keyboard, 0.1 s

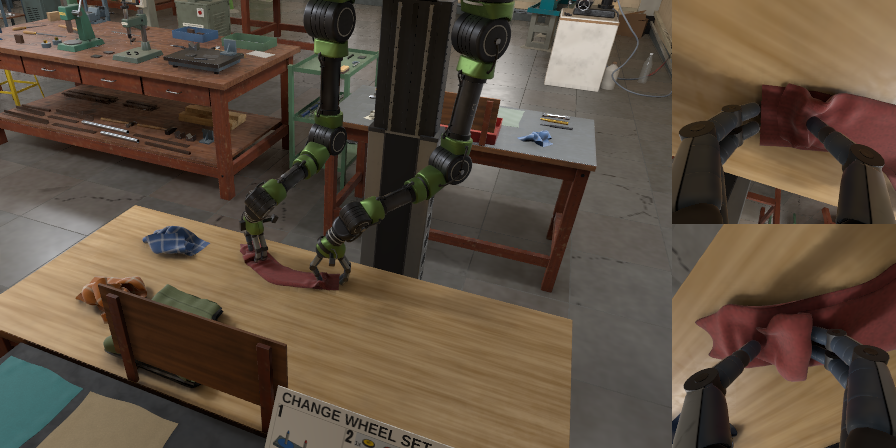R -239 1011 1427, 1 100 -1, 53 -1 -85, 52, tips 0 -35 146, 12 34 146, -12 34 146. L 14 1011 1297, 2 100 0, -100 2 3, 51, tips 0 34 146, 12 -34 146, -12 -35 146. Base. Camera 1832, 2 53 85, 100 -3 0

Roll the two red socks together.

R> r6 thumb 0 0 -1 L> r7 x1 thumb 0 1 0
